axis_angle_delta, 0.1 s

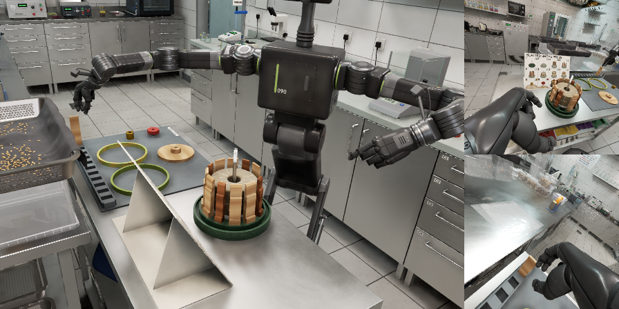R 390 -742 194, 14 -8 -99, -27 -96 4, 22, tips 15 28 125, 24 65 125, 6 65 125, -10 40 66, -22 39 59. L 430 316 293, -35 -62 -71, -87 49 0, 43, tips 15 -7 124, 15 -86 125, 6 -44 74, -10 -40 66, -22 -39 59. Base. Camera 1432 389 741, -81 -37 -45, -44 90 5

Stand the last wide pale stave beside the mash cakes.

right position: 0.3 -3.9 -0.9; rotation: -0.06 -0.06 -1.00 13.4; gripper: 2.2; thumb: 0.0 0.0 0.0; index: 0.0 0.1 0.0; middle: 0.0 0.1 0.0; ring: 0.0 0.0 0.0; little: 0.0 0.0 0.0
left position: 0.0 0.0 0.0; rotation: -0.40 0.89 -0.20 0.1; gripper: 4.3; thumb: 0.0 0.0 0.0; index: 0.0 0.0 0.0; middle: 0.0 0.0 0.0; ring: 0.0 0.0 0.0; little: 0.0 0.0 0.0
base: 0.0 0.0 0.0
